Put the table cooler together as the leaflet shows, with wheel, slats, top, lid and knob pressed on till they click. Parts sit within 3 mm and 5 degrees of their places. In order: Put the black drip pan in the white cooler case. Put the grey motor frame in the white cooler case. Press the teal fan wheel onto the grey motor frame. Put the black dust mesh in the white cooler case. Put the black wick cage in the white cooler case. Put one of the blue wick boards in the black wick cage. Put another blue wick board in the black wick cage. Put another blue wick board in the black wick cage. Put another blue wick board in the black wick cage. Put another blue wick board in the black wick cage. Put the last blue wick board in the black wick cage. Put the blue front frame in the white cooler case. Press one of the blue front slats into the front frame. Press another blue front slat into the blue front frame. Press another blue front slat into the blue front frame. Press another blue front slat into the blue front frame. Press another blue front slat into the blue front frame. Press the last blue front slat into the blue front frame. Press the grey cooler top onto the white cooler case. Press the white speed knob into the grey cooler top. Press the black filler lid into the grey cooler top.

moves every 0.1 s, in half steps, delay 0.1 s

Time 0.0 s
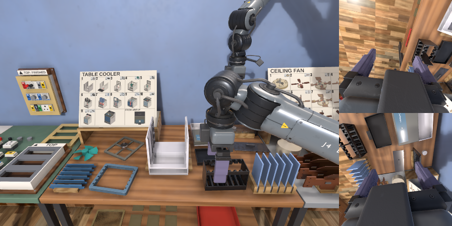C526 R570576450500600500504500600094e617457481 L529588349500600500504500600094e599557298

hold
R500494500 L500494500
R500480500e500482500 L500480500e500482500
R500464500e500464500 L500464500e500464500
R497456501e500456500 L499456502e500456500
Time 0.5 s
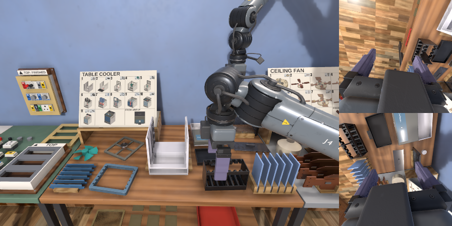C526 R570571450500600500504500600094e617453481 L529584349500600500504500600094e599553298

R500460500e500458500 L500460500e500458500
R500470500e497466501 L501470498e501464498
R500486500e497482501 L500486500e501480498
L500498500
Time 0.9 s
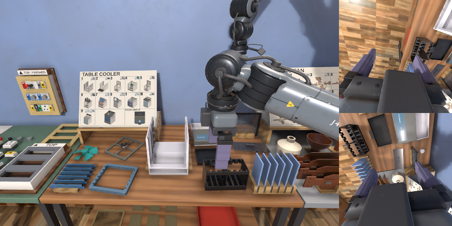C526 R569565450500600500504500600094e617447481 L529577349500600500504500600094e599547298

hold
R500498500
hold
hold
hold
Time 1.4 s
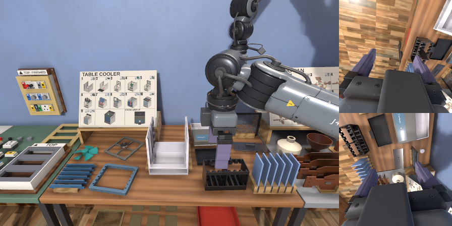C526 R570565450500600500504500600094e617446481 L529577350500600500504500600094e599546298

Le491498492
Le485498486
Le484496488
hold
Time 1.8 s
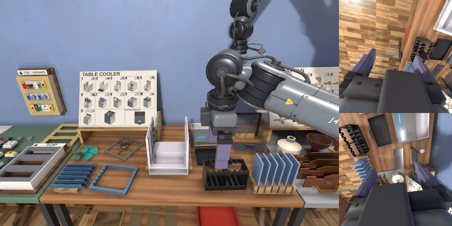C526 R570565450500600500504500600094e617447481 L529577350500600500504500600094e597545296

hold
hold
B501500499
B503502494
B508505487
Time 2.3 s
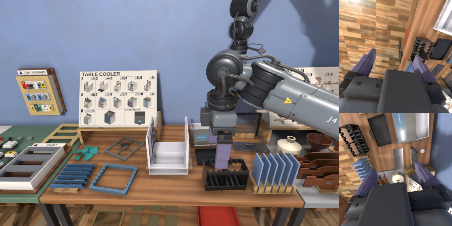C526 R570565451500600500505500600094e617446481 L528577350500600500505500600094e596545296

B513508480
B517511472
B521513464
B526515458
